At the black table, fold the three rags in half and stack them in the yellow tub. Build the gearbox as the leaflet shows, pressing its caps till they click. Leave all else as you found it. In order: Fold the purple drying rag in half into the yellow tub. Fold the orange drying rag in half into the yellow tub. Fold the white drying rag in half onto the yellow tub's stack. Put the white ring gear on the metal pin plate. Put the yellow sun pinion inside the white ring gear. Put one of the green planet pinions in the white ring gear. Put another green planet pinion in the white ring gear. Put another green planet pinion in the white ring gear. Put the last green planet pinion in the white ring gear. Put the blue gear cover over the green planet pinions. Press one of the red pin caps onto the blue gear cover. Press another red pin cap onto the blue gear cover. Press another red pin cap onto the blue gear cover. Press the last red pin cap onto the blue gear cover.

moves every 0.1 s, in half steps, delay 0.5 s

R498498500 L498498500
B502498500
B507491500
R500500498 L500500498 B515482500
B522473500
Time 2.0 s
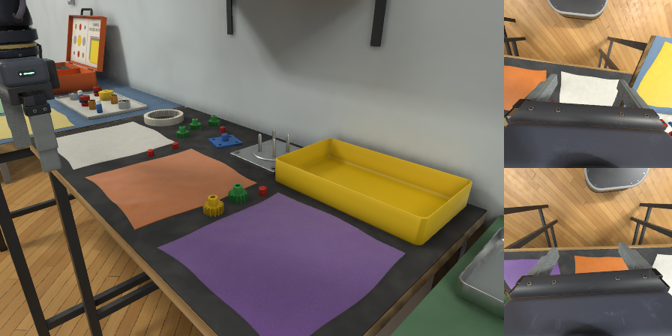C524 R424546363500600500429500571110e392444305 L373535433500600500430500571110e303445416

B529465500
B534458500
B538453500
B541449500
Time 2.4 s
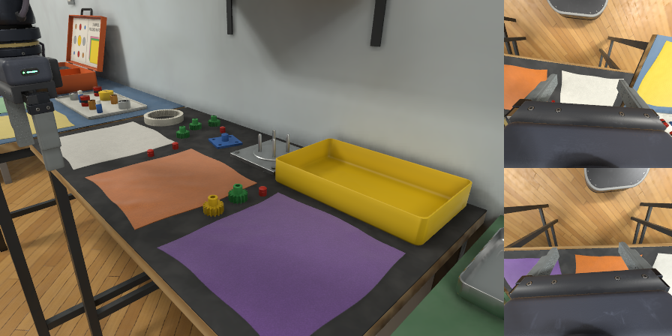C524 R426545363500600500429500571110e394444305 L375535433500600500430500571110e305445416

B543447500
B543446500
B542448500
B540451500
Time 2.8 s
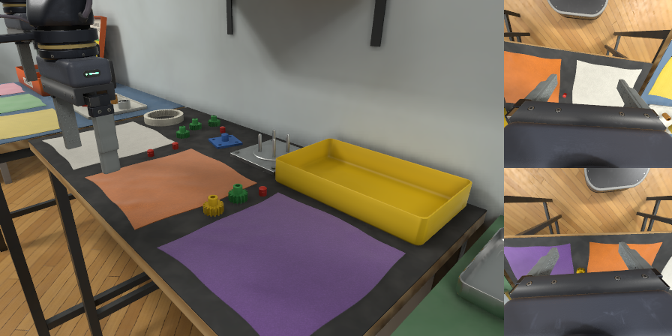C524 R446546360500600500429500571110e412444303 L395535431500600500430500571110e323445414

B537455500
B533459500
B526468500
B520475500
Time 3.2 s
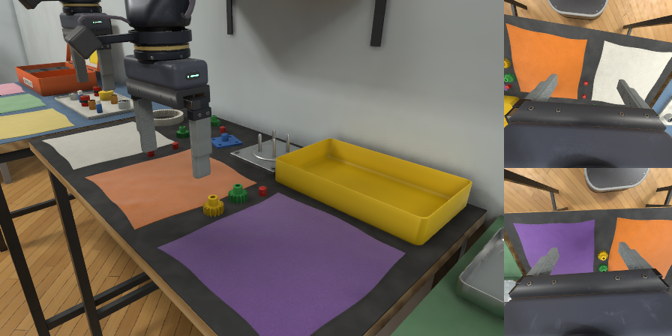C524 R475546357500600500429500571110e439444300 L424535428500600500430500571110e350445411

B512485500
hold
hold
hold
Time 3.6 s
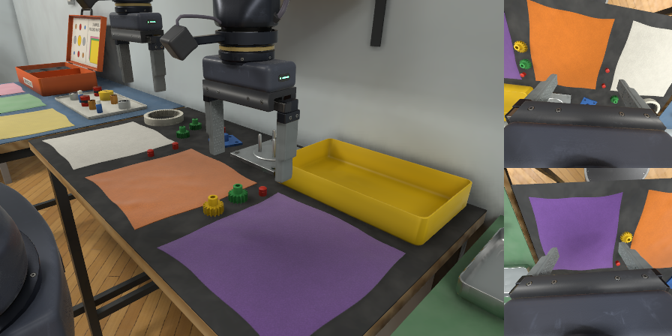C524 R498546355500600500429500571110e463444297 L447535425500600500430500571110e374445408

hold
hold
hold
hold
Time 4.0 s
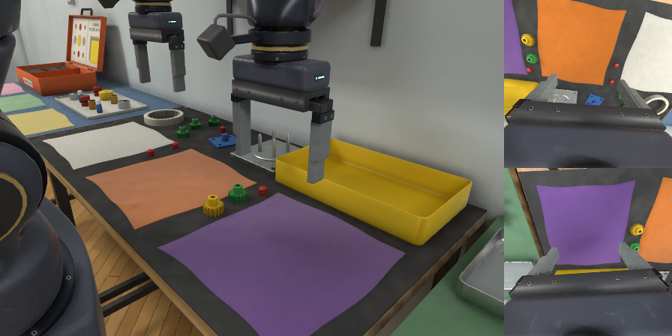C524 R505546354500600500429500571110e473444296 L454535424500600500430500571110e383445407

R500500496500492500460 L505502490500508500460
R505504494500484500500 L512508479500516500500
R509506491500476500500 L519514470500526500500
R511508487500472500500 L524516462500532500500
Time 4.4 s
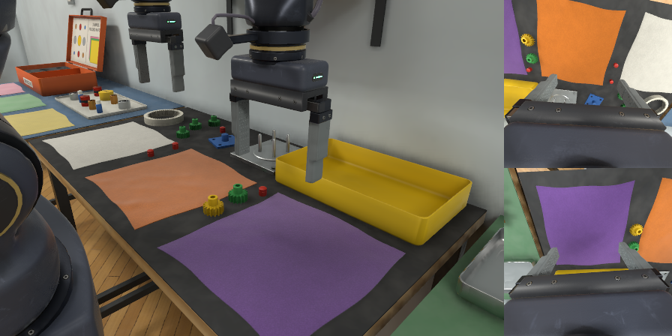C524 R505546354500600500429500571110e473444296 L453535424500600500430500571110e383445407

R511508487500468500500 L528516458500534500500
R511510487500468500500 L528516458500534498500
R511510487500466498500 L528518458500536498500
R511508487500466498500 L526518460500536500500
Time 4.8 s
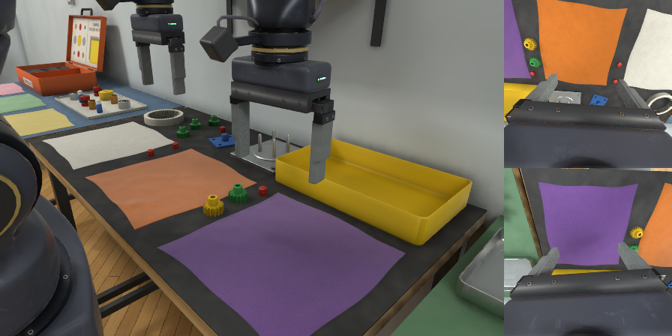C524 R506547353500600500423500563093e473444296 L456536421499600500438500578095e386446407

R511508487500468500500 L528516460500534500500
R511508487500468500500 L528518458500534500500
R511510487500468500500 L528518458500536500500
R511508487500468500500 L526518460500534500500
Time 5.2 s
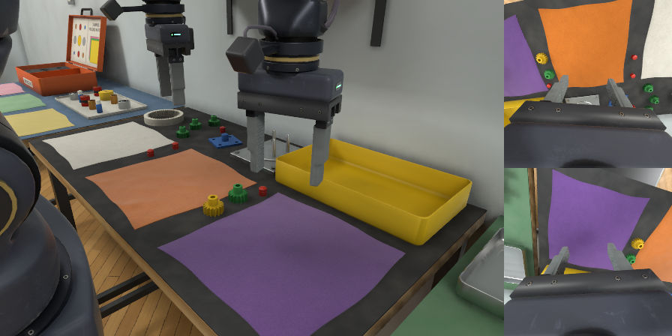C524 R508549351499600500411500546070e474445296 L461540414500600500456500590070e390447407

R511508487500466500500 L526516458500534498500
R511508489500466498500 L526516458500534498500
R511508489500468498500 L526516460500536500500
R511508487500468500500 L528518460500536500500
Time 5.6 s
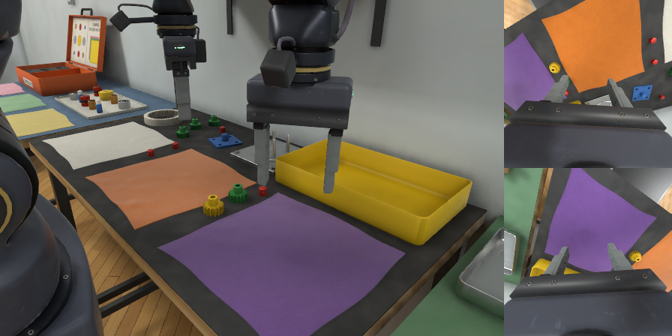C524 R511551348500600500403500524070e475445296 L467544406499600500480500598070e397449407

R511510487500468500500 L528518460498534500500
R511510487500468500500 L526520460500534498500
R511510487500468500500 L526520460500534498500
R511512489500468500500 L526520460500534500500
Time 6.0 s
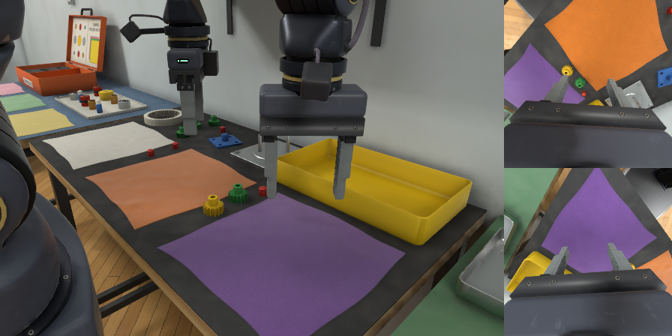C524 R514553346500600500400500500070e476446296 L473547397500600500505500600070e404451406

R511514489500468500500 L526522460500534500500
R511514489500468498500 L526524458500534500500
R511516487500468498500 L526526460500534498500
R511520489500468500500 L526528460500534498500
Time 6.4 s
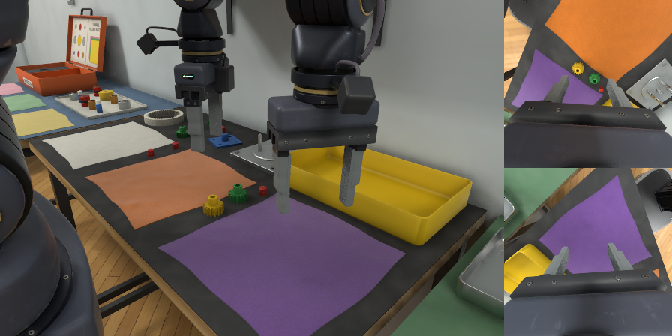C524 R517555343500600500403500477070e478447296 L480552389500600500530500595070e412455405

R511526489500466500500 L528534460498536500500
R509536489500468500500 L526544462500534500500
R505558490500478500500 L518564474500524500500
R503572494500488498500 L509576485500512498500
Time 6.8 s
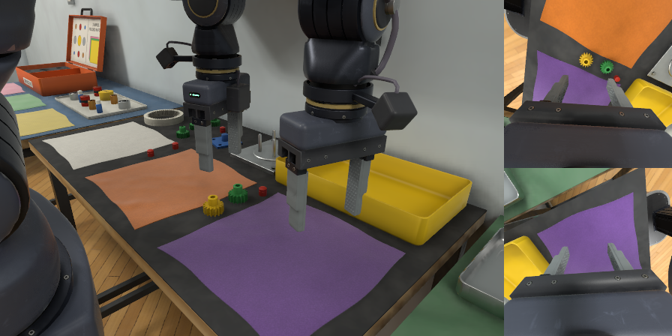C524 R519558341500600500411500455070e480448296 L486557381499600500553500585070e420459403

R500564498 L500568496
R498546500 L496548498500502498500
R498524500 L496524500
R498508500500500500500
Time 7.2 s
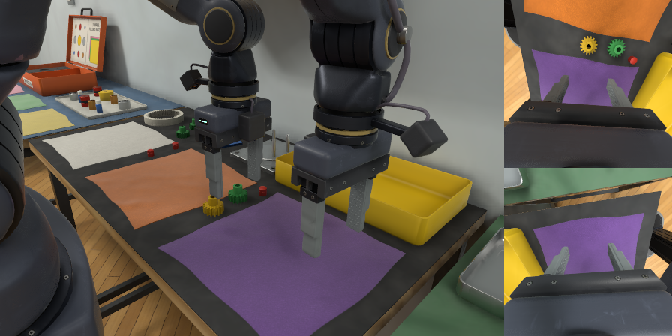C524 R522565339500600500424500436070e485450297 L492565373500600500572500569070e429466401

hold
hold
hold
hold
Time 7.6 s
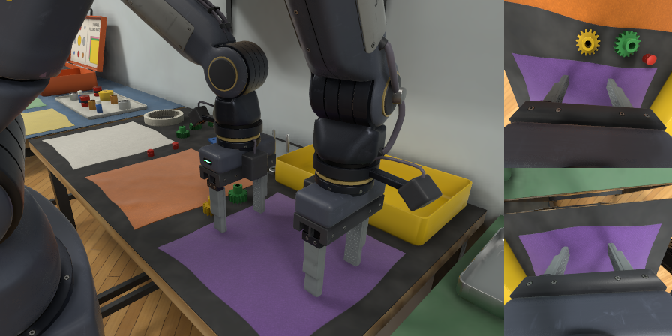C524 R522578338500600500426500433070e493455302 L492578371500600500574500567070e435473399

R496496500
L496496500
R496496500
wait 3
R498502502 L498502502
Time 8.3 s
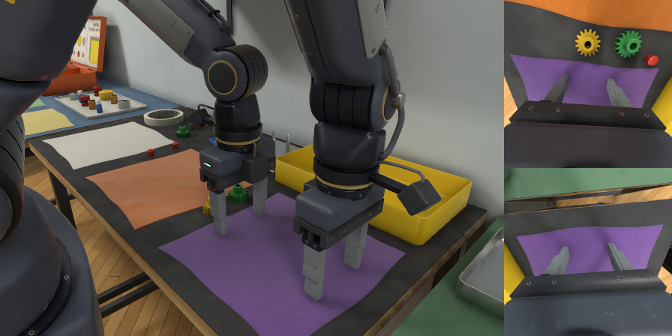C524 R522578338500600500426500433070e493456302 L492578372500600500574499567070e435473399

R498508502 L498508502
R498512500 L500514502
R498514500 L500516500498500500500
R498512500 L500514500
R498510500 L500512500
R498508500 L500508500
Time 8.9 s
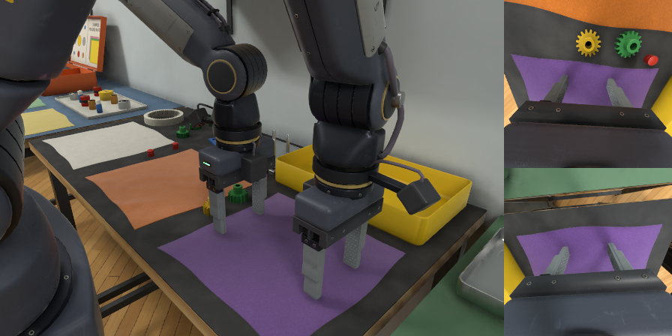C524 R522578338500600500426500433070e493456302 L492578371500600500574500567070e435473399

R498504500500500500500 L500506500
L500504500
hold
R498502500 L500502500
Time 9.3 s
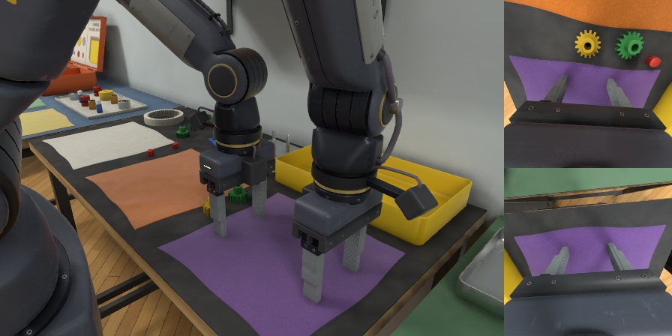C524 R522580338500600500426500433070e495456303 L492579372500600500574500567070e436474399

hold
hold
hold
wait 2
R498502500500500500490 L500502500500500500490
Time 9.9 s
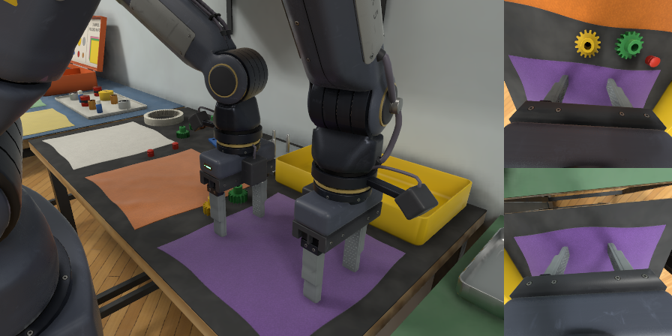C524 R522580338500600500426500433070e494456303 L492579372500600500574500567070e436474399

R498504500500500500490 L500502500500500500490
R498504500500500500490 L498504500500500500490
hold
R498502500500500500490
R498502500500500500490 L498502500498500500491
L498504500
R498504500
hold
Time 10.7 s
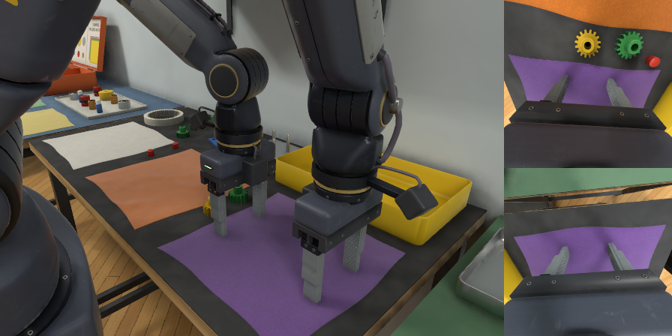C524 R522580338500600500426500433067e494456303 L492579372500600500574500567070e436474399

hold
R498502500
hold
hold
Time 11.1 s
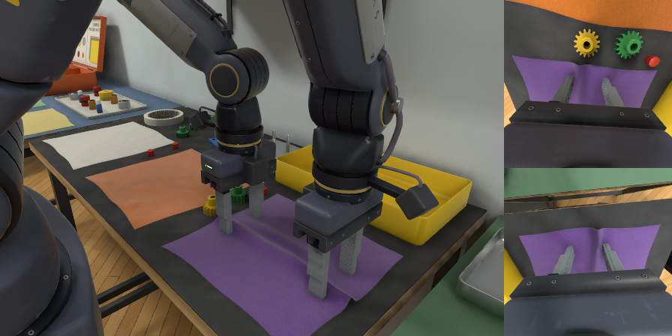C524 R522580338500600500426500433052e494456303 L493579372500600500574500567052e436474400

R498502500500500500490 L496502500500500500490
R498504500500500500490 L496504500500500500490
R498504500500500500490 L496504500500500500490
hold
R498502500 L496504500500500500490
R496502500500500500490 L496504500500500500490
hold
R496504500
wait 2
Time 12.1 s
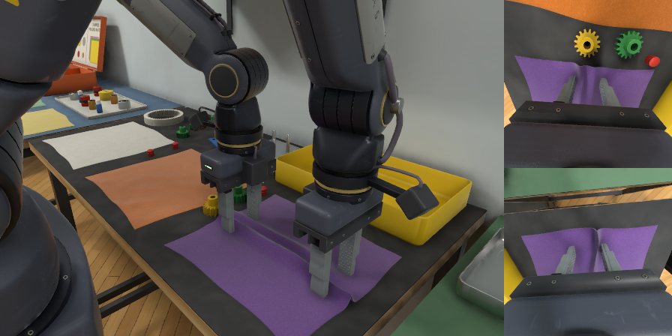C524 R523580338500600500426500433043e495456303 L493579372500600500574500567043e436474399

R498502500
hold
hold
R496504500
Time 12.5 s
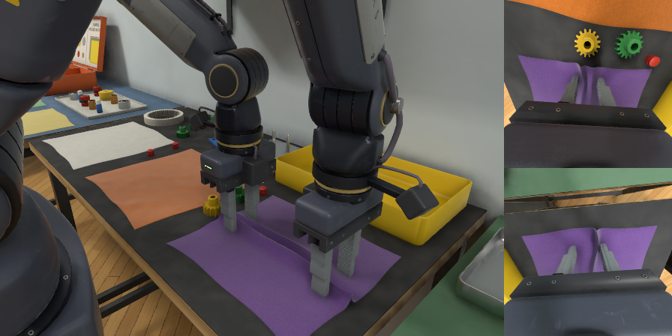C524 R522580338500600500426500433034e494456303 L493579372500600500574500567033e436474399

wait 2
R498504500500500500490 L498504500498500500490
R498502500500500500490 L498506500500500500490
R498504500500500500490 L496504500500500500490
hold
L496504500498500500490
R496502500500500500493 L498504500500500500493
hold
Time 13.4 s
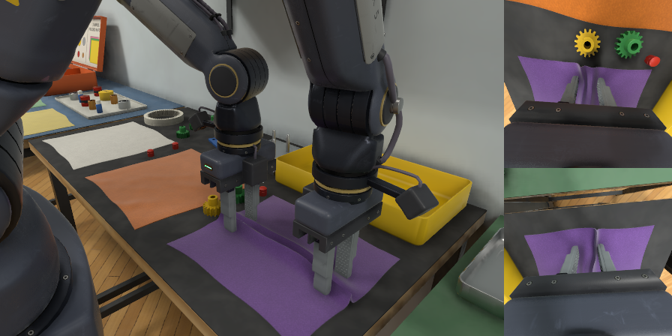C524 R523580338500600500426500433033e494456303 L493579372500600500574500567033e436474399

R498502500500500500493 L496504500
R498504500500500500504
R498504500500500500497
hold
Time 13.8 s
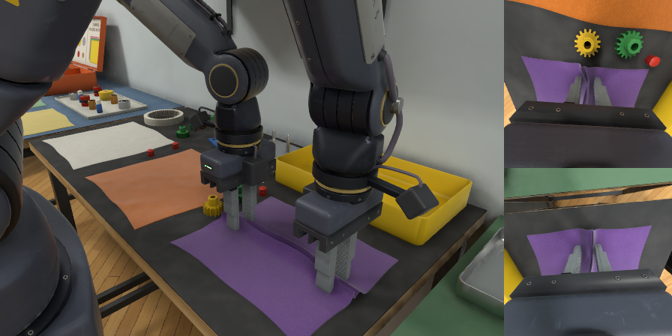C524 R523580338500600500426500433024e495456303 L493579372500600500574500567022e436474399

R496502500
R496502500500500500509
R498504500 L496506500
hold
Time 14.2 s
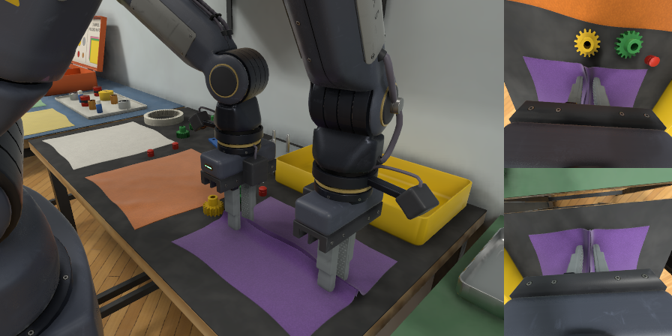C524 R523580338500600500426500433018e494456303 L493579372500600500574500567018e436474399

hold
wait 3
R498504500500500500492 L496504500498500500491
R498502500500500500492 L496504500498500500491
R498502500500502500492 L496504500500500500491
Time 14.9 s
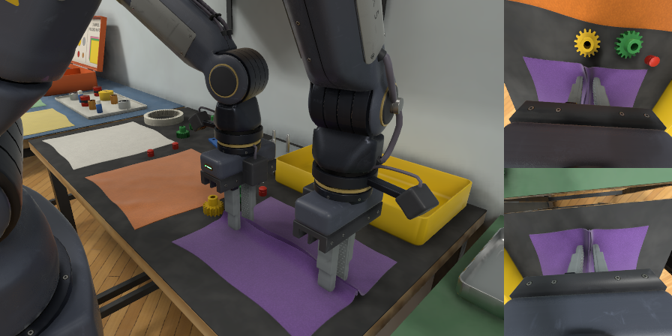C524 R523580338500600500426500433016e495456303 L493579372500600500574500567018e436474399

R498504500500502500493
R496504500500500500500 L496506500
L496504500500500500495
R496502500
hold
R498504500500500500495 L496506500
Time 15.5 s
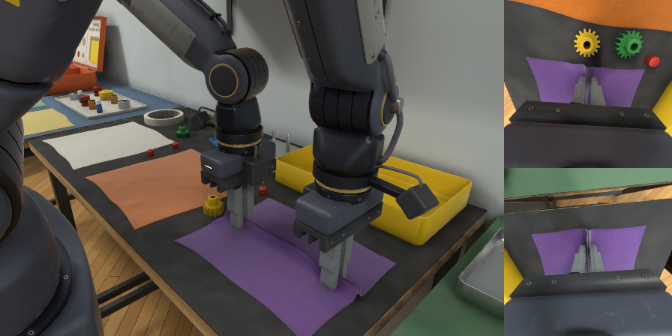C524 R523580338500600500425500433007e495456303 L493579372500600500574500567009e436474399

hold
L496504500
R498502500
hold
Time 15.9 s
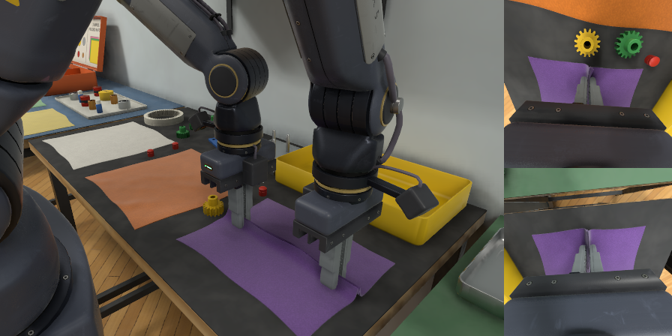C524 R522580338500600500426500433006e494456303 L493579372500600500574500567003e436474399

hold
R498504500
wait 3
R498492500 L496494500
R496478500 L496480500
R496460500 L496462500
R496450500 L496450500
R498446500 L498446500
R498446500 L498446502500502502500
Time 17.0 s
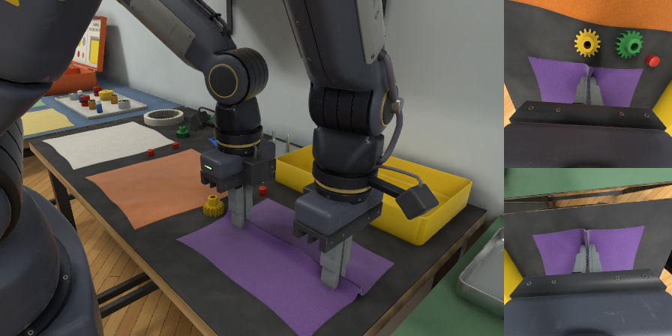C524 R522580338500600500426500433003e494456303 L493579372500600500574500567003e436474399

R498446502 L498448502
R500446502500500498500 L500448502500500500500
R500446504502500496500 L502446504500500496500
R502446504504500496500 L501446506502500496500
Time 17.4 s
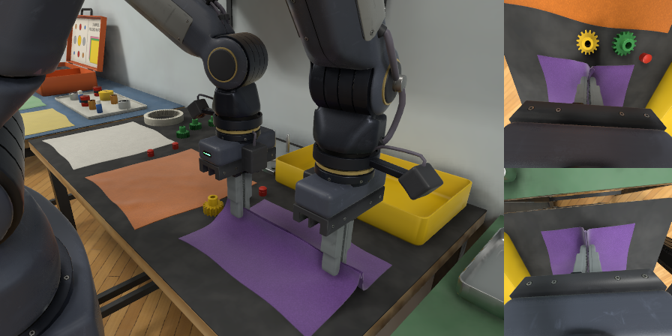C524 R522572338500600500426500433003e488452299 L492571372500600500574500567003e432469400

R505448509505500494500 L503448508507500495500
R509450513507502493500 L509450513509500491500
R513450517509502489500 L514452519511502489500
R516454522513500485500 L518454524511502485500
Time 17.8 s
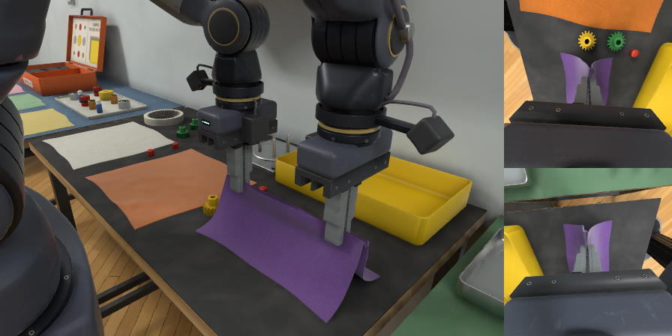C524 R523562338500600500426500433003e483449296 L493562372500600500575500567003e429467400

R523458530516500481500 L524458528514500483500
R527464533516500481500 L527464535516500481500
R531472535514500483500 L533474537516500483500
R535480537514500483500 L537480539516500483500
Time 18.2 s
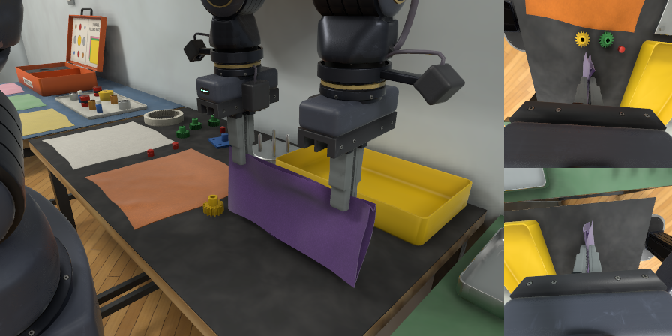C524 R524551340504600504426506434003e477447292 L494551374504600504575494566003e425462399

R539486540514500483500 L539486540514500483500
R539490540513500485500 L539490540514500483500
R539492540513500485500 L539494540513500485500
R539494540513500485500 L539496540511500487500
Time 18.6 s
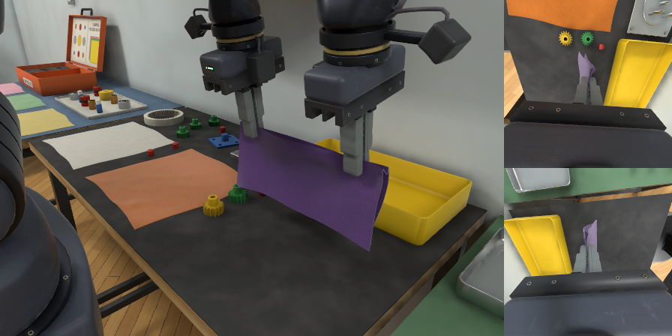C524 R529543346516598514427521435003e472445289 L499543380515598513574480565003e421458397

R539496538511500485500 L537496539511500487500
R539496540511500487500 L539498540511500485500
R539498540511500487500 L539498540511500485500
R539498538511500487500 L539498538511500487500
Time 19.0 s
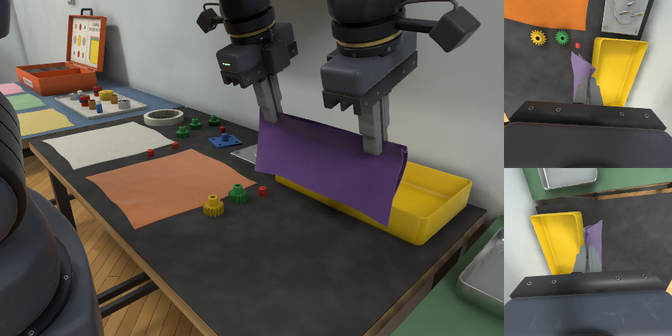C524 R537540354526594523430534438003e474446291 L507540388526594522571466562003e422458396

R537498537511500487500 L537498537511500487500
R539496538511500485500 L539498538511500487500
R537496537511500485500 L537498537511500487500
R537496537511500487500 L537498537511500487500
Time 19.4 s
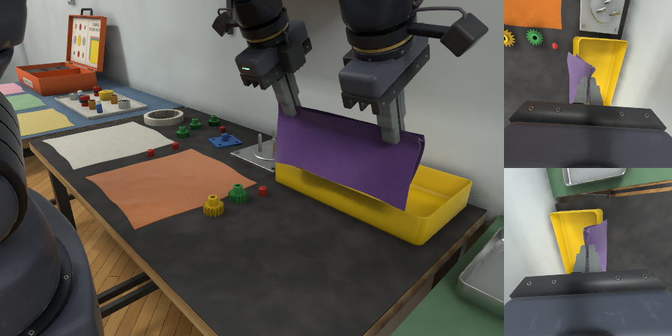C524 R545539362534589530434546441003e479447294 L516540396534589530567455559003e424460395

R529498531509500491500 L529498531509500489500
R520498520507500493500 L520498520507500493500
R507496509 L507496511
R500496502
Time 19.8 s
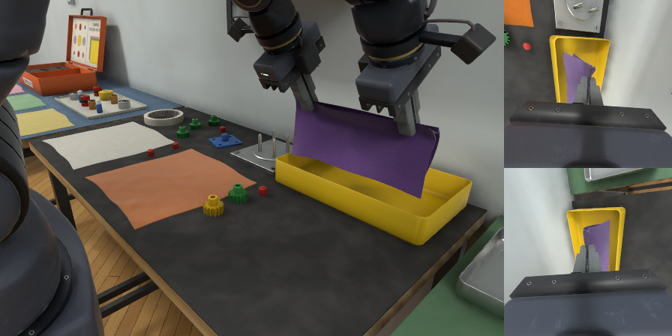C524 R554539370542583537438556445003e484449299 L524540404542583537563444555003e427463395

L496498500500500498500
hold
hold
hold
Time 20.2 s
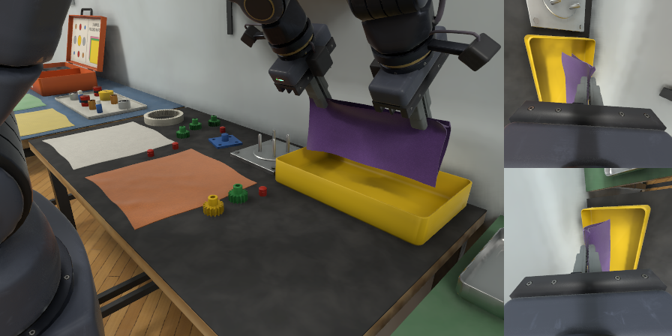C524 R560539377547577542442564449003e487451303 L531540410547578542558437551003e430465394

hold
hold
hold
hold
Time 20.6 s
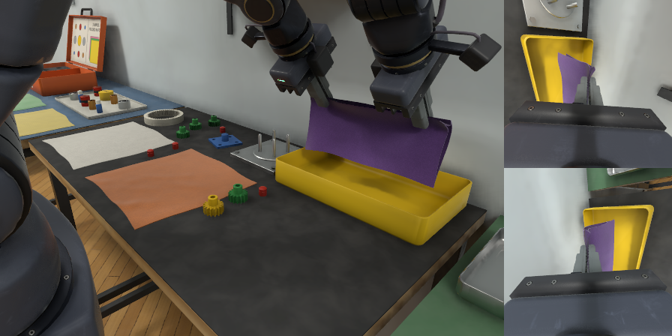C524 R561539377548577543443564449003e487451303 L531540411548577542558436551003e430465394

hold
hold
hold
hold
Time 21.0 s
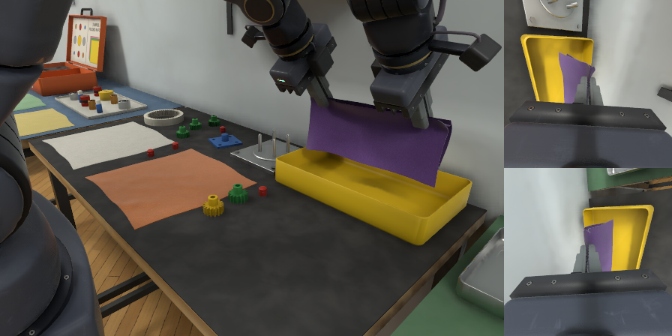C524 R561539377548577543443564449003e487451303 L531540411548577542558436551003e430465394

hold
hold
hold
hold
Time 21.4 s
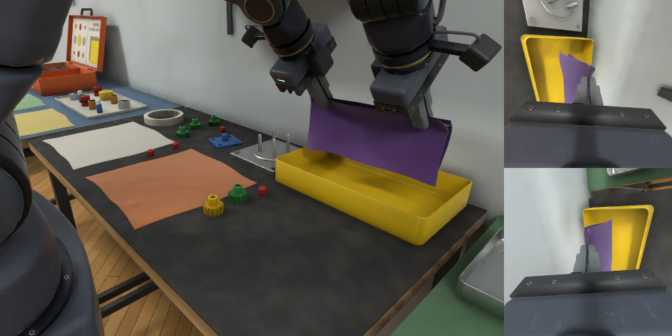C524 R561539377548577543443564449003e487451303 L531540411548577542558436551003e430465394

hold
R500506502502502498500 L500506502500500498500
R502516504502502496500 L502516504502500496500
R503528506505500494500 L503528506505500494500
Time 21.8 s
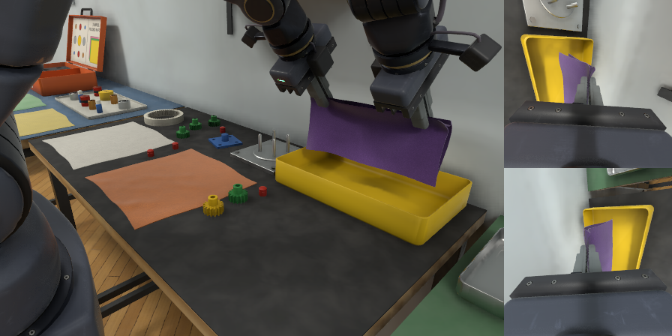C524 R561539377548577543443564449003e487451303 L531540411548577542558436551003e430465394

R505534507505500492500 L505530507507500495500
R511534511505500494500 L509530511505500494500
R517530516503500494500 L514528517505500494500e520524504
R524524520 L520522522
